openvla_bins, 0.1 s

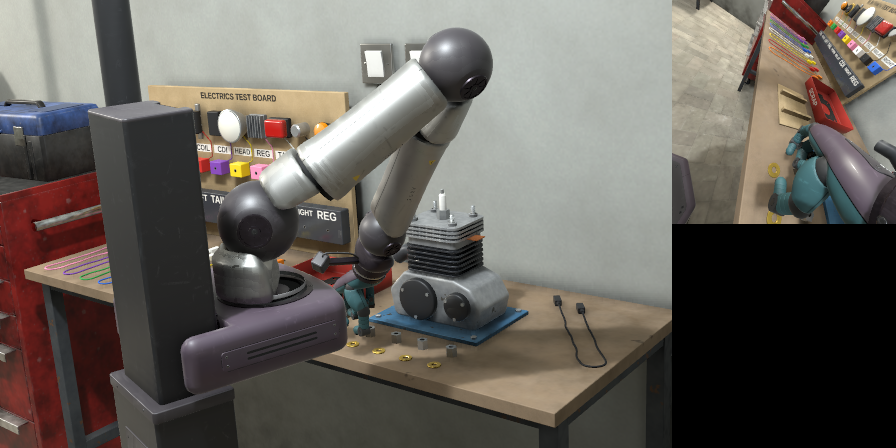R 30 191 1683, 7 96 26, -41 -21 89, 21, tips 17 22 106, 17 72 107, 6 43 74, -10 40 66, -21 39 60. Base. Camera 1451, -7 -96 -26

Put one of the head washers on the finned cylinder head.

129 135 130 128 128 128 55 128 128 128 128 128 128 128 128 128 128 128 128 128 128 128 128 128 128
